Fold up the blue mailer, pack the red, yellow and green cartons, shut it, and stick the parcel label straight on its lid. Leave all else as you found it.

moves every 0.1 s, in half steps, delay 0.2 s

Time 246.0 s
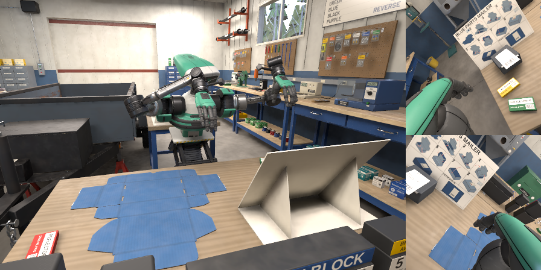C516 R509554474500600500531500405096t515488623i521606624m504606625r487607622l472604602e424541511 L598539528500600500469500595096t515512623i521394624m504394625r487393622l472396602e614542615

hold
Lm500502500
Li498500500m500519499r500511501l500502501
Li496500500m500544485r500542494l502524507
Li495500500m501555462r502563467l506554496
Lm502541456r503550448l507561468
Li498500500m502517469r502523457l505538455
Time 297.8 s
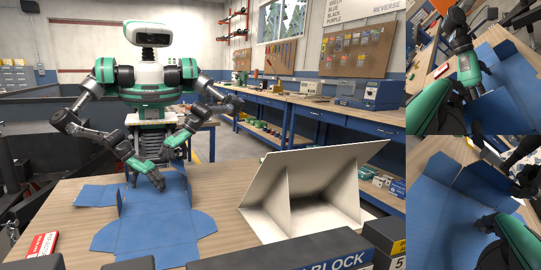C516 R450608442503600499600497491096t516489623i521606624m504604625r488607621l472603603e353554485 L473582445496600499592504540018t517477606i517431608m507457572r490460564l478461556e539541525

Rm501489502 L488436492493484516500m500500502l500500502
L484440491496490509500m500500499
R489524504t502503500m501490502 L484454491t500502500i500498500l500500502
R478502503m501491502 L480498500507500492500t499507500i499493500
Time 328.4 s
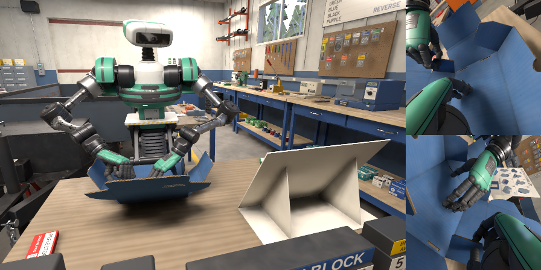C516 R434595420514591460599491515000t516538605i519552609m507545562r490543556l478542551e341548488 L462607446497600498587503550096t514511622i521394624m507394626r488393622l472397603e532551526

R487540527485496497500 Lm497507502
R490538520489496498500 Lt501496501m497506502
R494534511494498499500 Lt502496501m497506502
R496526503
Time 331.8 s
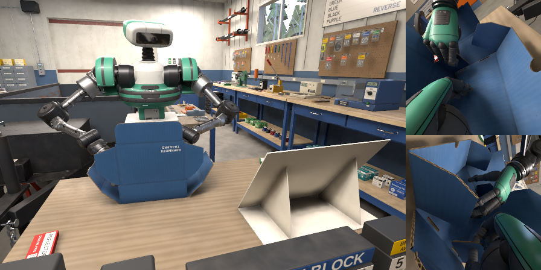C516 R431601428518583448598491519000t517537606i519551607m507546561r489543556l478542551e334549495 L462607447497600498587503549096t517510622i521394624m504393626r488393622l472397603e532551526

Lm498505501
hold
hold
Ri502490494 Lt498498501
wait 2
Lt498497500m499505502
hold
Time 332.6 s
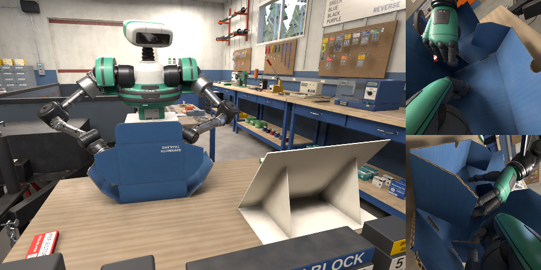C516 R431601428518583448598491519000t517537606i520551607m507546561r489543556l478542551e334549495 L462607447498600499587503550096t516511623i521394624m504394625r488393622l472397603e532551526

hold
Lt497497500
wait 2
Lm498506503
Lt496497501
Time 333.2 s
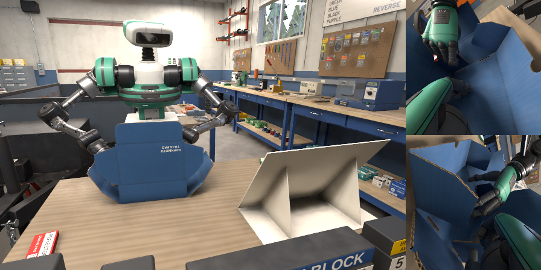C516 R431601428518583448598492519000t517537606i520551607m507546561r489543556l478542551e334549495 L462607447497600498587503550096t516510622i521394624m504394626r488393622l472397603e532551526

hold
Lm499506502
hold
hold
Lt496497500
hold
hold
Lm499505501
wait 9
Lm499506502
hold
hold
L504484499
L500444502
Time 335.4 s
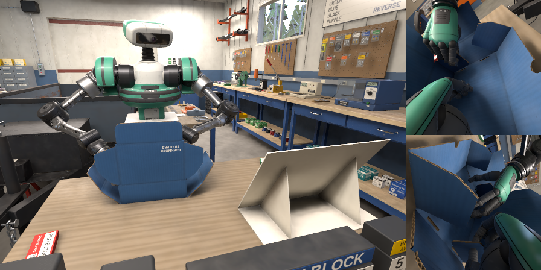C516 R431601428518583448598491519000t517537606i520551607m507546561r489543556l478542551e334549495 L462607447498600498587503550096t515510622i521394624m504393625r488393622l472397603e532551526

Rt505514492i502491495 L494414501502498500500t500502501m500502501
L491414508500496500500t502504501m501496499
L489436515498486500500t503503500e519478504
L487460517496476503500t502501500m501496498
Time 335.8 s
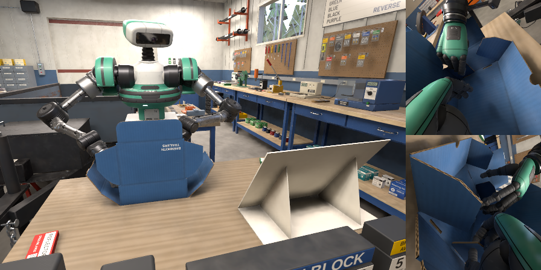C516 R431602427517584448598492519000t518537607i519551608m507546561r489543556l478542551e334549495 L462595447499600500586501551096t513510623i521394624m503398627r488393622l472397603e535548525

L488482521496468503500m500498499
L487492525496464503500
L485496528495462503500
L485496528495462503500
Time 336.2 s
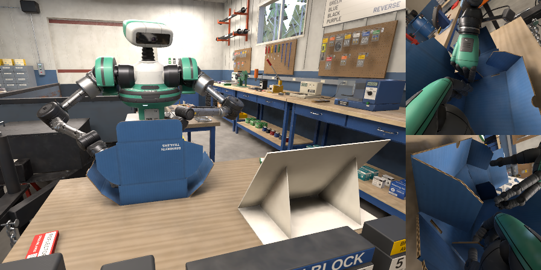C516 R431602427517584448598492519000t518537607i519551608m507546561r489543556l478542551e334549495 L459587452498600496573504569096t515512623i521394624m504394625r488393622l472397603e539546529

L485498526495462503500
L485498526495462503500
L485496526495462503500
L485496526495462503500
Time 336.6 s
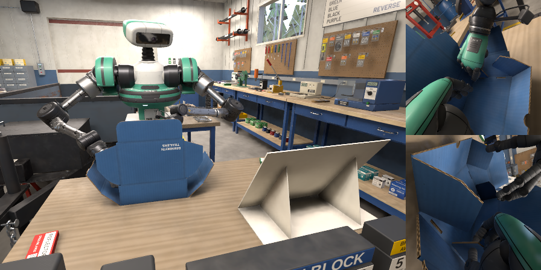C516 R431602427517584448598492519000t518537607i519551608m507546561r489543556l478542551e334549495 L456586457497600491554509584096t515512623i521394624m504394625r488393622l472397603e539549533

L485496526495462503500
L485496526495462503500
L484502524496464503500
L486512521496468503500
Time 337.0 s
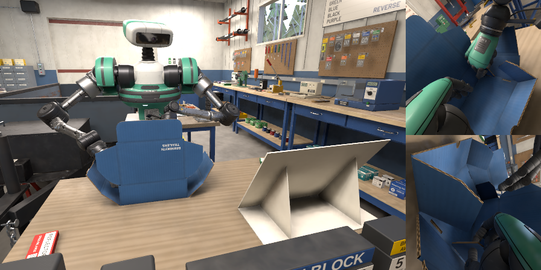C516 R431602427517584448598492519000t518537607i519551608m507546561r489543556l478542551e334549495 L453584464497599486524515596096t515512623i521394624m504394625r488393622l472397603e533557537

L491532514496476501500
L495548505498484500500e486516513
L501556494
L503548483
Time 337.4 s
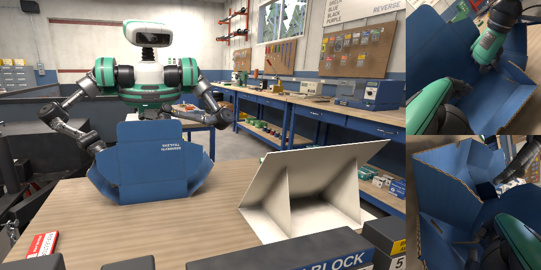C516 R431602427517584448598492519000t518537607i519551608m507546561r489543556l478542551e334549495 L451590467498599483505517598096t515512623i521394624m504394625r488393622l472397603e528563540

L505526474
L506502468
L507486464
L507480464
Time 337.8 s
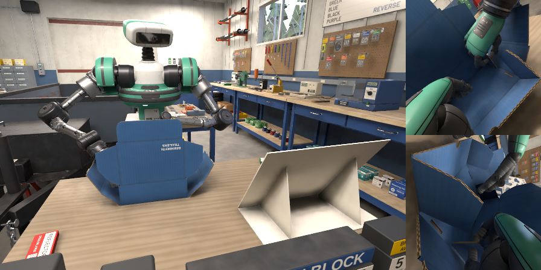C516 R431602427517584448598492519000t518537607i519551608m507546561r489543556l478542551e334549495 L452596462499599483505517598096t515513623i521394624m504394625r488393622l472397603e527563539

L508482461
R498506502500500500500 L508484460
R498508502487500497500 L506488460t502494502
R498510502472500494500 L507492464t502492503
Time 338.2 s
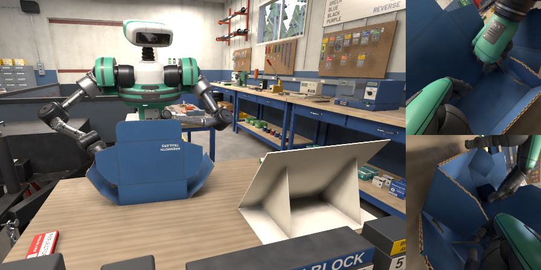C516 R431602427517583448598492519000t518537607i519551608m507546561r489543556l478542551e334549495 L453592455499599484505516599096t514517621i521394624m504394625r488393622l472397603e526562535

R499512504468500492500 L506498470t502490503
R499512504470500494500 L504502479t502490503
R498512502477500497500 Lt502490503
R498512502485500497500 L501502494t502491503
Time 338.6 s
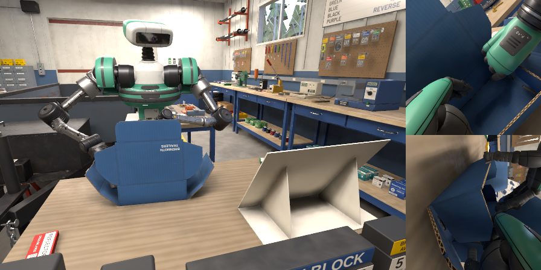C516 R431602427521570431597492521000t519537607i519551608m507545562r489543556l478542551e331551500 L454591449499599484505516599096t515514622i521394624m504394625r488393622l472397603e525561532

R500510502491500498500
R500510502
hold
hold
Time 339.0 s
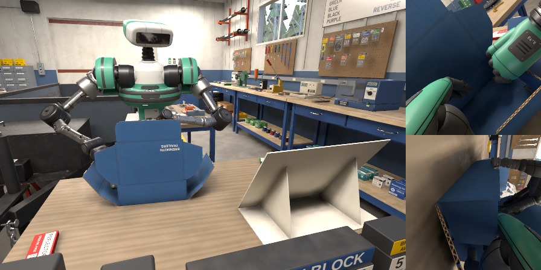C516 R431602427522564426597492521000t519537606i519551608m507545562r489543556l478542551e331552502 L455591449499599483505517598096t516511623i521394624m504394625r488393622l472397603e525561532

Rt502513492
Lt501495501
Lt500496501
hold
R498510502496500499500
R498510502487500499500 Lt500497501
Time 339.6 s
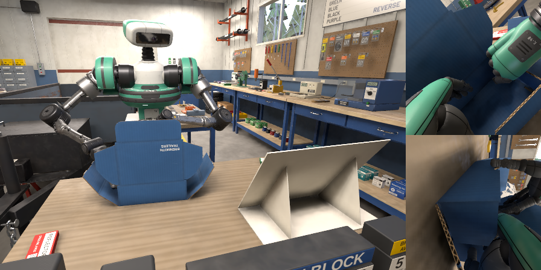C516 R431602427522564426597492521000t519537606i519551608m507545562r489543556l478542551e331552502 L455591449499599483505517598096t515511623i521394624m504394625r488393622l472397603e525561532

R500510502483500497500
R500510502483500497500
R498510502485500497500
R498510502487500499500 Lt501497500
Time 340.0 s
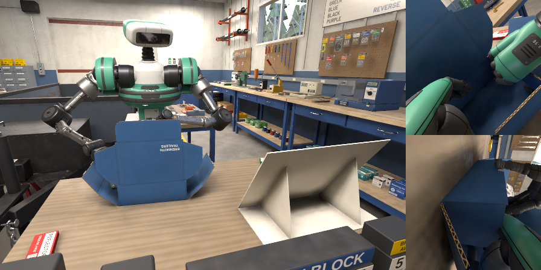C516 R431602427523556420597492522000t520537606i519551608m507545562r489543556l478542551e331555506 L455591449499599483505517598096t515511624i521394624m504394625r488393622l472397603e525561532

hold
hold
Rt500513492i502490493 Lt500499500
hold
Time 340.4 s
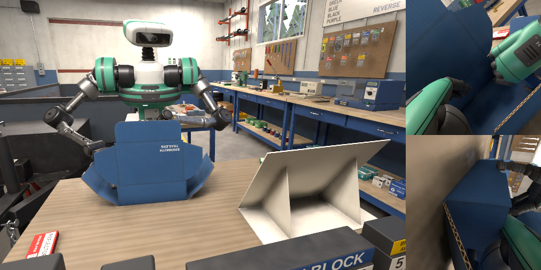C516 R431601426523554419597492522000t520537606i519551608m507545562r489543556l478542551e331555507 L455591448499599483505517598096t516509623i521394624m504394625r488393622l472397603e525561532

hold
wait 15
Rt499513493i502489493
hold
hold
